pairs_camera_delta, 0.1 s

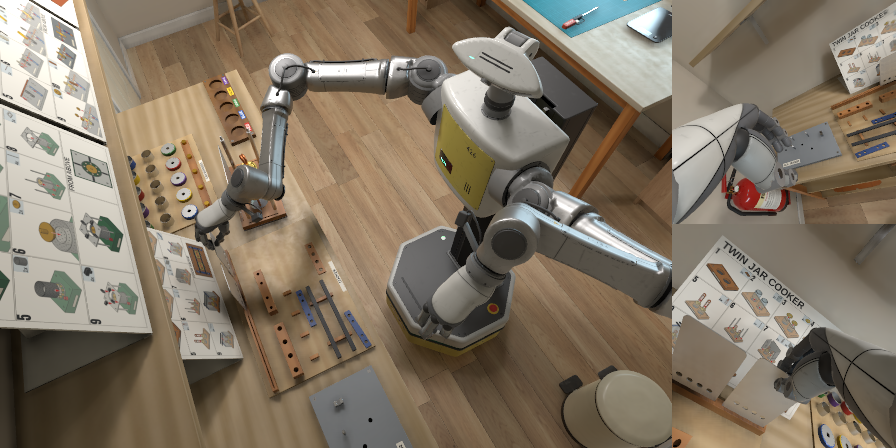R -343 53 1218, -13 60 79, -91 25 -34, 0, tips 18 47 133, 25 60 136, 6 61 136, -11 45 63. L 197 177 820, 8 51 85, 76 -59 28, 35, tips 14 -25 134, 26 -77 136, 7 -77 135, -11 -43 71. Base. Camera 2061, -8 -51 -85

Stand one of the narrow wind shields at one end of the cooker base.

R: position x=-1 y=-9 z=-15 rotation rx=+0.1 ry=+0.0 rz=+0.0 grip=+1 thumb thumb_x=+2 thumb_y=+9 thumb_z=-3 index index_x=-1 index_y=-5 index_z=-1 middle middle_x=+1 middle_y=-4 middle_z=-2 ring ring_x=+0 ring_y=+0 ring_z=+0 | L: position x=+1 y=+0 z=+0 grip=-1 thumb thumb_x=-1 thumb_y=+0 thumb_z=+0 index index_x=+0 index_y=+1 index_z=+0 ring ring_x=+0 ring_y=+0 ring_z=+0 | base forward=+0 left=+0 turn_left=+0.0
